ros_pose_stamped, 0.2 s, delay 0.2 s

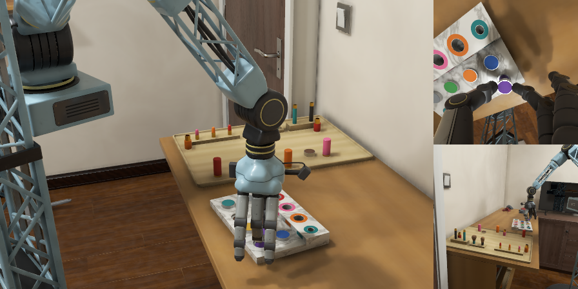R 286 -516 61, -2 -1 -100, -77 -64 2, 28, tips 0 -29 176, 30 95 176, 0 23 177, -30 95 176. Camera -374 -1220 690, 56 72 -41, 78 -63 -4
pose: {position: {x: 0.2864, y: -0.5160, z: 0.0606}, orientation: {x: 0.905, y: -0.425, z: -0.006, w: 0.009}}
gripper: {position: 0.0280}
thumb: {thumb_x: 0.0000, thumb_y: -0.0285, thumb_z: 0.1757}
index: {index_x: 0.0303, index_y: 0.0950, index_z: 0.1765}
middle: {middle_x: 0.0000, middle_y: 0.0227, middle_z: 0.1774}
ring: {ring_x: -0.0303, ring_y: 0.0950, ring_z: 0.1758}

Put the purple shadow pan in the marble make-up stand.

pose: {position: {x: 0.2872, y: -0.5162, z: 0.0575}, orientation: {x: 0.905, y: -0.425, z: -0.004, w: 0.004}}
gripper: {position: 0.0133}
thumb: {thumb_x: 0.0000, thumb_y: -0.0196, thumb_z: 0.1732}
index: {index_x: 0.0303, index_y: 0.0958, index_z: 0.1758}
middle: {middle_x: 0.0000, middle_y: 0.0090, middle_z: 0.1730}
ring: {ring_x: -0.0303, ring_y: 0.0946, ring_z: 0.1760}
